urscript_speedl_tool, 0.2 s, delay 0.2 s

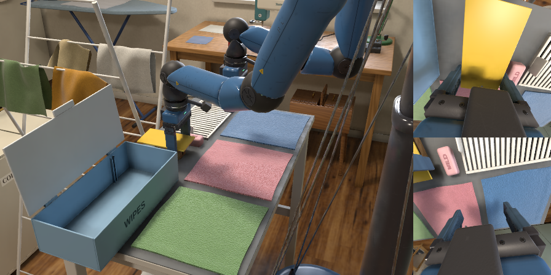R 81 544 1223, 0 100 0, 38 0 92, 94. L -91 630 1116, 2 100 5, 37 -5 93, 84. Base. Camera 679, -1 48 88, 100 1 0

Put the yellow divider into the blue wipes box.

speedl(in_tool([0.000, 0.000, 0.000, 0.00, 0.00, 0.00]), a=5) # right
rq_move(0) # right
speedl(in_tool([-0.012, 0.023, -0.087, -0.81, 0.02, 0.00]), a=5) # left
rq_move(54) # left
set_base([0.000, 0.000, 0.00])
